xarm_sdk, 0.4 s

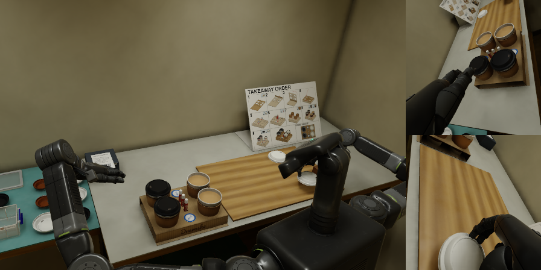R 399 -440 76, 0 0 -100, 72 69 0, 64, tips 15 7 124, 24 87 125, 6 86 125, -10 41 62, -22 40 56. L 501 397 221, 0 0 -100, -43 90 0, 30, tips 56 -104 75, 26 -143 96, 4 -153 102, -18 -145 97, -40 -123 85. Base. Camera -311 611 933, 70 -49 -51, -54 -84 7
right.set_servo_cartesian([399.4, -440.0, 75.9, 179.8, 0.2, 133.8])
right.set_gripper_position(566)
right.move_thumb(15.0, 7.4, 124.3)
right.move_index(24.0, 86.6, 125.5)
right.move_middle(6.3, 86.0, 125.4)
right.move_ring(-10.1, 40.8, 61.6)
right.move_little(-21.7, 39.7, 55.9)
left.set_servo_cartesian([500.7, 397.2, 220.7, -179.9, 0.0, -154.5])
left.set_gripper_position(262)
left.move_thumb(55.7, -103.7, 74.9)
left.move_index(26.2, -143.2, 96.4)
left.move_middle(4.2, -153.5, 102.2)
left.move_ring(-17.7, -144.5, 97.5)
left.move_little(-40.4, -122.6, 84.9)
base.move(0.0, 0.0, 0.0)

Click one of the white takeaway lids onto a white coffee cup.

right.set_servo_cartesian([427.7, -360.4, 103.1, 179.8, 0.1, 133.3])
right.set_gripper_position(436)
right.move_thumb(15.0, 10.8, 124.3)
right.move_index(23.8, 84.8, 125.5)
right.move_middle(6.5, 84.0, 125.3)
right.move_ring(-10.5, 41.3, 62.2)
right.move_little(-21.4, 39.4, 56.4)
left.set_servo_cartesian([501.1, 397.6, 220.3, -179.9, -0.1, -154.4])
left.set_gripper_position(259)
left.move_thumb(55.3, -104.0, 74.6)
left.move_index(26.0, -143.4, 96.2)
left.move_middle(4.0, -153.1, 102.4)
left.move_little(-40.5, -122.6, 84.8)
base.move(0.0, 0.1, 0.0)
